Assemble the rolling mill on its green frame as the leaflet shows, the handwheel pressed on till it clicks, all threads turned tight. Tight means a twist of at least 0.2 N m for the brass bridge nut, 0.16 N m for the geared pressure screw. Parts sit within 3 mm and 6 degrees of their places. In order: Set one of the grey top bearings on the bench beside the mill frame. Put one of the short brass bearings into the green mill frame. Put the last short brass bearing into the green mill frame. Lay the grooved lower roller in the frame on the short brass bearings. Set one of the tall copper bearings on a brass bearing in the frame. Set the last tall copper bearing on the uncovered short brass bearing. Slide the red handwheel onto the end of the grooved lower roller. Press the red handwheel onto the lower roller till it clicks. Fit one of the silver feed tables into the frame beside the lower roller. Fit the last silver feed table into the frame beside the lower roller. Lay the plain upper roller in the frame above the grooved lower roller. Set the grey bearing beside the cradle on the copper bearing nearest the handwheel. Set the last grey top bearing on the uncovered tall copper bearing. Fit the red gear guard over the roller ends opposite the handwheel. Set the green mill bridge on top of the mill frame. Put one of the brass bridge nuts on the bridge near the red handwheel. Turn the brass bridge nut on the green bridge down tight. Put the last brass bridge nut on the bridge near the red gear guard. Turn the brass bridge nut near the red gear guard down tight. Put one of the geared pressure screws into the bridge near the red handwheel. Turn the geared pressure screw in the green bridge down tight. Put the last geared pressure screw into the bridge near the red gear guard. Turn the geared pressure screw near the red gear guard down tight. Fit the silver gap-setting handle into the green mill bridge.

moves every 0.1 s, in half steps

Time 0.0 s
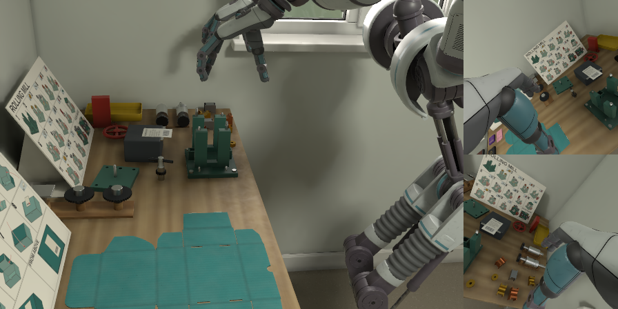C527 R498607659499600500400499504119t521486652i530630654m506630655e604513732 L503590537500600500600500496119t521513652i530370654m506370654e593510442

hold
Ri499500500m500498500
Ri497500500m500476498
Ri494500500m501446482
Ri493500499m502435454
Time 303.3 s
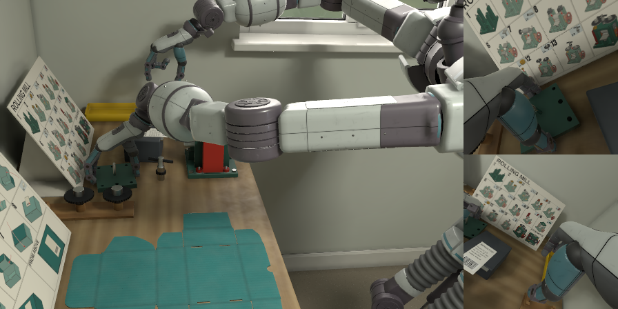C527 R446632642486599498402486485048t521511653i521604654m508554593e586563683 L422677563500600499594500533102t521501654i533379655m509378655e514600479

L510498505
L508498503
L508498503
hold
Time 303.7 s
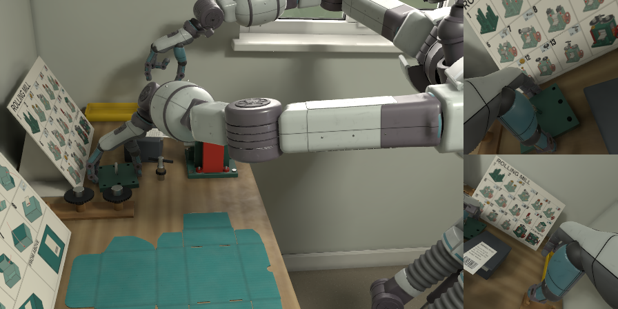C527 R446632642486599498402486485048t521511653i521604654m508554593e586563683 L423677563500600500594500533102t521501654i533379655m509378655e514600479

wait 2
L503496500
L503494500
L503492500
L501488502
L501486502
L501482502e499484498
L503478500
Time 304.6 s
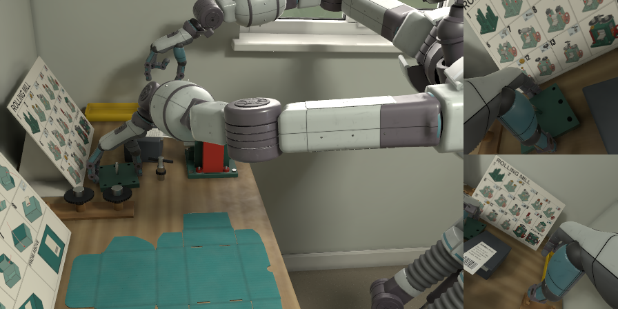C527 R445632642486599498402486485048t521511653i521604654m508554593e586563683 L423677563500600499594500533102t521501654i533379655m509379655e514599479

L502476499
hold
L502480499
hold
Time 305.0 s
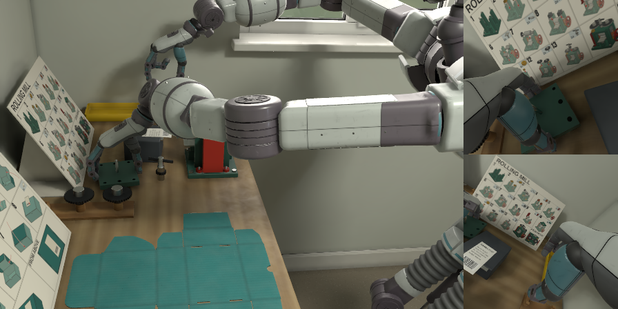C527 R446632642486599498402486485048t521511653i521604654m508554593e586563683 L423675563500600499594500533102t521501654i533379655m509379655e513598478

hold
hold
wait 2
L503488500
hold
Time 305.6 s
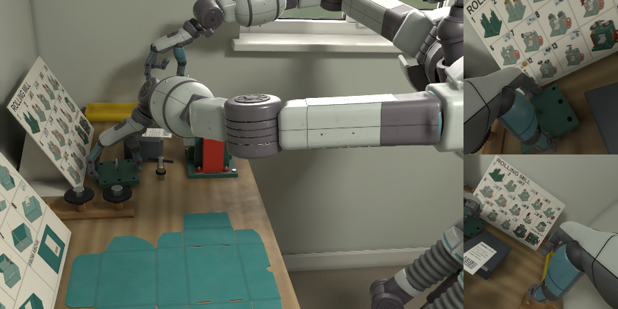C527 R445632642486599498402486485048t521511653i521604654m508554593e586562683 L423674563500600499594500533102t521501654i533379655m509379655e513597478

hold
hold
L503484500
L503478500
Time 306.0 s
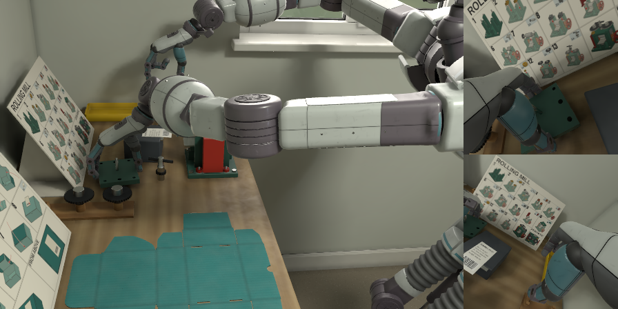C527 R445632642486599498402486485048t521511653i521604654m508554593e586563683 L423673563500600499594500533102t521501654i533379655m509379655e513597478

L502474499
L502470499
L503466500
L503462500
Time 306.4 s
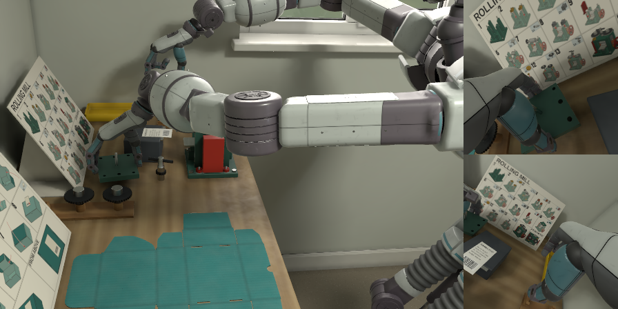C527 R445632642486599498402486485048t521511653i521604654m508554593e586562683 L423669563500600500594500533102t521501654i533379655m509379655e513595477

L504460499
L504454499
L504450499e498474494
L504450499e498472494
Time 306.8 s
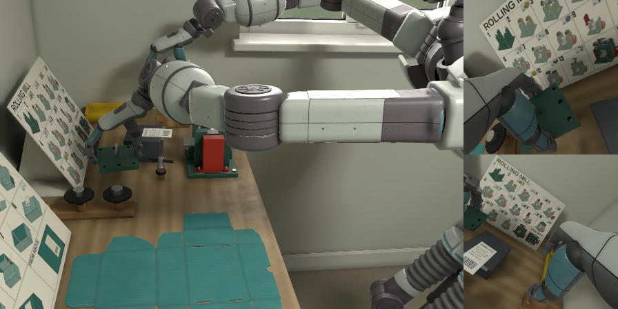C527 R445632642486599498402486485048t521511653i521604654m508554593e586562683 L424661563500600500594500533102t521501654i533379655m509379655e513592476

L506450498e498474491
L509452498e498476491
L507454496e499476490
L507460496e499480493
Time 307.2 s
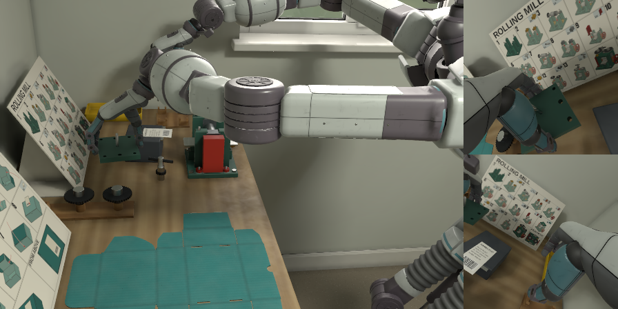C527 R446632642486599498402486485048t521511653i521604654m508554593e586563683 L425653562500600500594500533102t521501654i533379655m509379655e512587474

L507464496e499482493
L507468499e501484492
L506472498e500486494
L506476498e500488494
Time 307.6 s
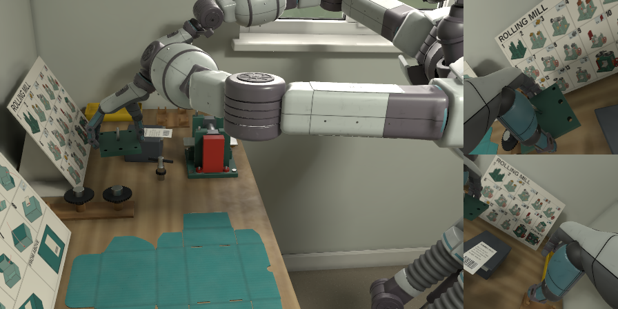C527 R445632642486599498402486485048t521511653i521604654m508554593e586563683 L426648562500600500594500533102t521501654i533379655m509379655e512584472

L506480498e499492498
L504488499e500496500
Le500494500
hold
